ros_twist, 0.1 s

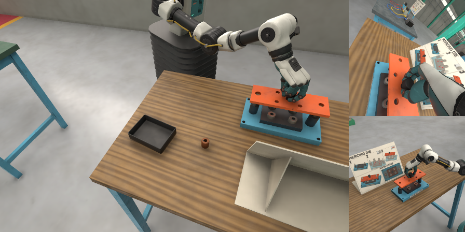R 750 -182 136, 3 -2 -100, 100 -1 3, 14, tips 15 33 124, 25 64 125, 5 59 125, -10 43 56, -22 42 51. Base. Camera 938 -792 637, -56 38 -74, 63 78 -7

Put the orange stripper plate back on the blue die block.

twist: {linear: {x: -0.002, y: 0.002, z: -0.044}, angular: {x: 0.00, y: 0.00, z: 0.00}}
gripper: {position: 0.000}
thumb: {thumb_x: 0.000, thumb_y: 0.000, thumb_z: 0.000}
index: {index_x: 0.000, index_y: 0.000, index_z: 0.000}
middle: {middle_x: 0.000, middle_y: 0.000, middle_z: 0.000}
ring: {ring_x: 0.000, ring_y: 0.000, ring_z: 0.000}
little: {little_x: 0.000, little_y: 0.000, little_z: 0.000}
cmd_vel: {linear: {x: 0.000, y: 0.000}, angular: {z: 0.00}}
